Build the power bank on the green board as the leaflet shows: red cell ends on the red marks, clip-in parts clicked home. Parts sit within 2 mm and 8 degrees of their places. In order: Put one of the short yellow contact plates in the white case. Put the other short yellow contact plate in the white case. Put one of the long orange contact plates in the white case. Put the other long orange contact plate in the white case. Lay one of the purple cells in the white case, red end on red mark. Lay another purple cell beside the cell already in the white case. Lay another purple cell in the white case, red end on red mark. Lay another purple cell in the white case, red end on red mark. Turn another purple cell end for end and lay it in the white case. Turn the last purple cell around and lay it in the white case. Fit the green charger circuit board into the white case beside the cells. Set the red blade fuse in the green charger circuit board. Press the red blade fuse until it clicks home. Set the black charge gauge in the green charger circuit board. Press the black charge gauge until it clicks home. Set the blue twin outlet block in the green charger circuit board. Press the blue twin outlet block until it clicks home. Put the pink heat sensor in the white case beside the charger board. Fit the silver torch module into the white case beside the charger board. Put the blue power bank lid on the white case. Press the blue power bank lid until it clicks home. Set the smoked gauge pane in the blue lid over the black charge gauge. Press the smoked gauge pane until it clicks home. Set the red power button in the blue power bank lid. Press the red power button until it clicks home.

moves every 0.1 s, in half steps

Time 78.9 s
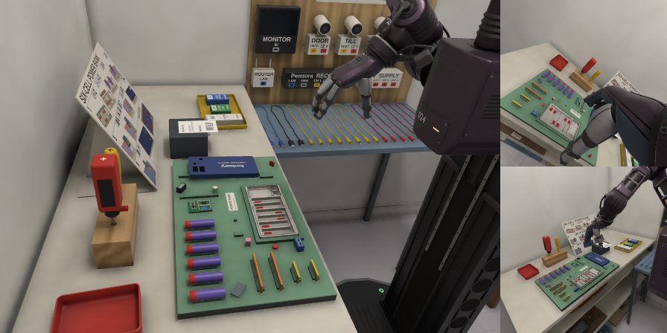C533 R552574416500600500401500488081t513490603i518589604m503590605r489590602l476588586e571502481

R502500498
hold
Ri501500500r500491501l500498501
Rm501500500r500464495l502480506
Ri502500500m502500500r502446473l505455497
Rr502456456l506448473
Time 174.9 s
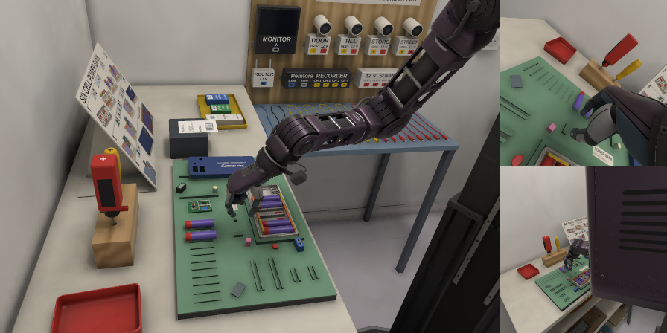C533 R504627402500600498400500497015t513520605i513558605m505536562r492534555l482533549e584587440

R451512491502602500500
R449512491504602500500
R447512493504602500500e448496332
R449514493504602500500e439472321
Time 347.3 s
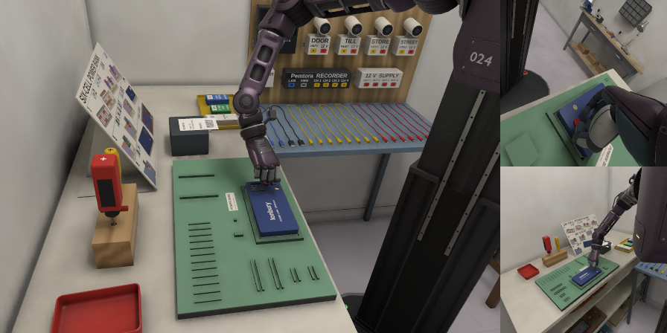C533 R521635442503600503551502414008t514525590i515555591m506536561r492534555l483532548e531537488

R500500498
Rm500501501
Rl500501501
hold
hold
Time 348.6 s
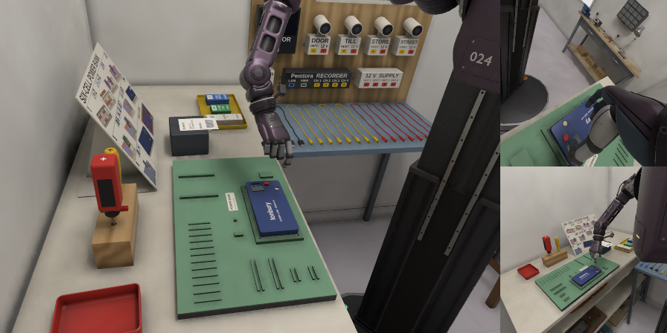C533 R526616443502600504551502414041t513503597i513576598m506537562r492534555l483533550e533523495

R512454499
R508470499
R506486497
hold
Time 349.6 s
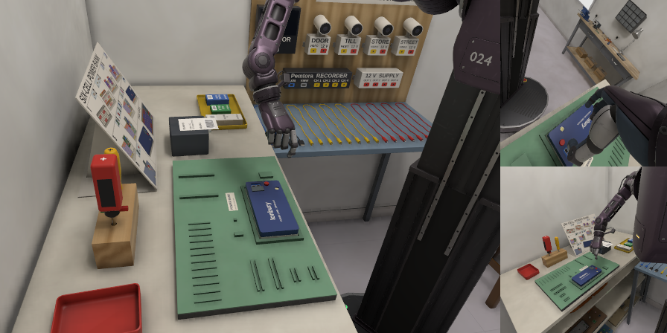C533 R527611443503600503551502414041t513503597i513576598m506537562r492534555l483533550e535517497

done
